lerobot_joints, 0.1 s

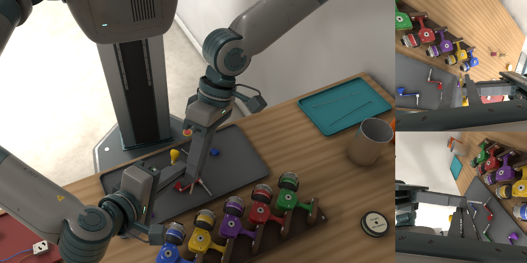R joints 93 20 -103 65 -19 81 -11, 601 32 184, -57 68 -46, 34 -32 -88, 3. L joints 122 30 -122 117 -92 43 134, 612 58 181, 34 -32 -88, 63 -62 47, 22. Torso joints 719. Camera 985 -37 825, -58 16 -80, 26 97 0
{"right_j1.pos": 92.5, "right_j2.pos": 19.6, "right_j3.pos": -103.5, "right_j4.pos": 65.3, "right_j5.pos": -19.2, "right_j6.pos": 81.1, "right_j7.pos": -10.8, "right_grip.pos": 2, "left_j1.pos": 121.8, "left_j2.pos": 30.3, "left_j3.pos": -122.5, "left_j4.pos": 117.1, "left_j5.pos": -92.4, "left_j6.pos": 43.4, "left_j7.pos": 133.6, "left_grip.pos": 17, "t1.pos": 719.0}

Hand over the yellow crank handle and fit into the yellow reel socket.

{"right_j1.pos": 92.5, "right_j2.pos": 19.6, "right_j3.pos": -103.5, "right_j4.pos": 65.2, "right_j5.pos": -19.2, "right_j6.pos": 81.1, "right_j7.pos": -10.8, "right_grip.pos": 0, "left_j1.pos": 121.9, "left_j2.pos": 30.1, "left_j3.pos": -122.5, "left_j4.pos": 117.0, "left_j5.pos": -92.4, "left_j6.pos": 43.7, "left_j7.pos": 133.6, "left_grip.pos": 0, "t1.pos": 719.0}
